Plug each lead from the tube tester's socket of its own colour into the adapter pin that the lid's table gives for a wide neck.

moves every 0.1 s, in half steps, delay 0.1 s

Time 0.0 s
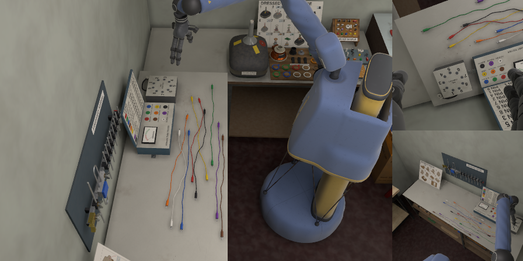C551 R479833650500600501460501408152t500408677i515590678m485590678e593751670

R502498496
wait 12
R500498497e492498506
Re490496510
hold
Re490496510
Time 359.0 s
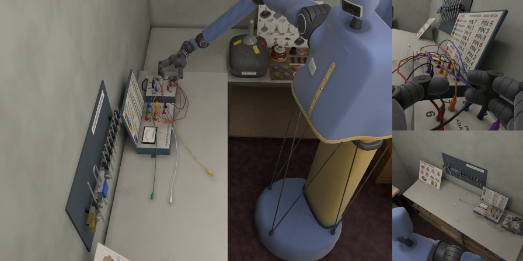C551 R454891659455509411412477542023t500477658i515522660m485522660e585805734

R555478395524466537500e471464501
R551482403525464539500e470478496
R547486408523462540500
R540488415522462538500
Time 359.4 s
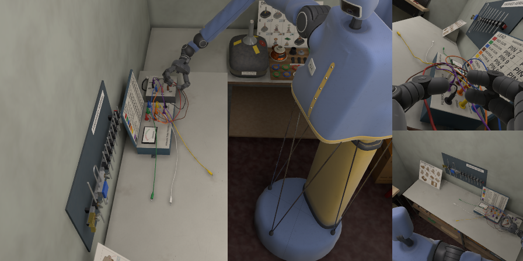C551 R466887638474515405416448515023t500477658i515522660m485522660e581796735

R534490420521462537500
R532492424519462538500
R531494426519462541500
R531494426519462541500
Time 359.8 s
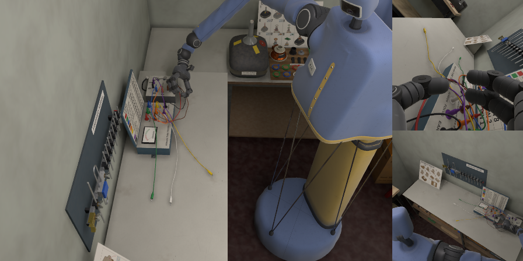C551 R474887621493524403434426486023t500477658i515522660m485522660e574794733

R530494428519460541500
R530494425518458543500
R530496425518454546500
R530496422516452547500
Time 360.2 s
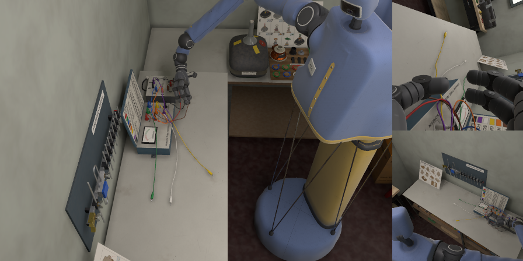C551 R480887606511537408467414461023t500477658i515522660m485522660e565794729

R529496423516450547500e428504458
R530498422516450547500e426502454
R529498423514448547500e428502450
R532500424514448547500
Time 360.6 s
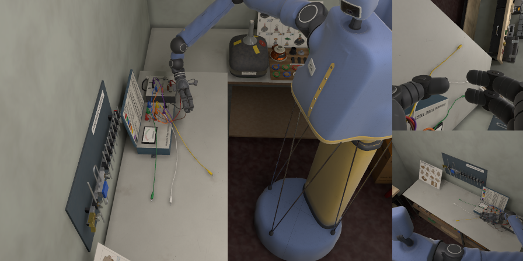C551 R487887590526554420515416448023t500477658i515522660m485522660e552795721

R530502425512448545500
R530502425512446545500
R530502425512446545500
R530504425513446542500
